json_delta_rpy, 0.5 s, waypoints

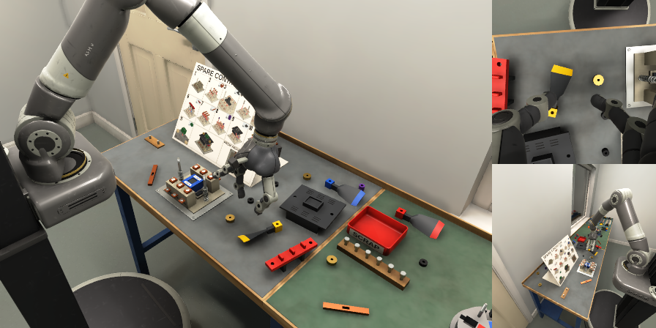R 419 -302 121, -22 5 -97, 7 100 4, 52, tips 0 -39 176, 30 122 160, 0 36 178, -30 124 157. Base. Camera -104 -890 831, 52 60 -60, 75 -66 -1

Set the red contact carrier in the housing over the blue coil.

{"arm": {"position": {"x": 0.3, "y": -158.3, "z": -36.0}, "rotation": {"roll": -0.6, "pitch": -5.3, "yaw": -4.6}, "thumb": {"thumb_x": 0.0, "thumb_y": -0.3, "thumb_z": 0.0}, "index": {"index_x": 0.0, "index_y": 1.6, "index_z": -1.8}, "middle": {"middle_x": 0.0, "middle_y": -0.1, "middle_z": 0.0}, "ring": {"ring_x": 0.0, "ring_y": 0.1, "ring_z": -0.1}}, "base": {"forward": -0.1, "left": 0.0, "turn_left": 0.0}}
